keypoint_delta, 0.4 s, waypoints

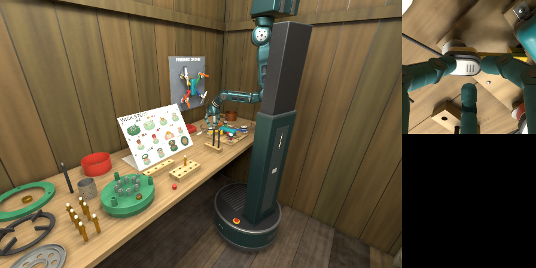R 92 478 1249, 0 100 0, 92 0 -40, 30, tips 0 -24 153, 20 11 152, -20 11 152. Base. Camera 1352, 0 40 92, 100 -1 0

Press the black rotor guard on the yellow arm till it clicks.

R498501501495501502506501497t500498500i503502501m497502500 B500500500
